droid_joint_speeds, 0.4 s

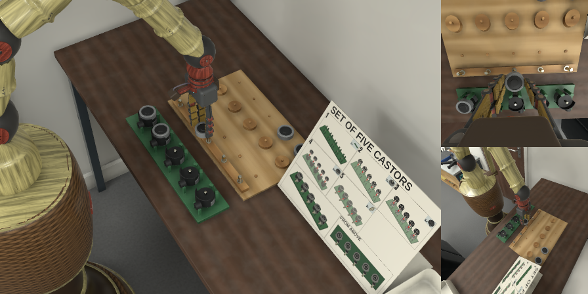R joints -15 17 39 93 0 31 -3, 545 140 105, 1 0 -100, 31 -95 0, 48. Torso joints 258. Base. Camera 314 -1071 1491, 14 62 -77, 97 -23 -1

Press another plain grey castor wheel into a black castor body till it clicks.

[0.02, -0.34, 0.15, 0.44, 0.00, -0.25, -0.02, 0.71, 0.000, 0.000, 0.000, 0.000]
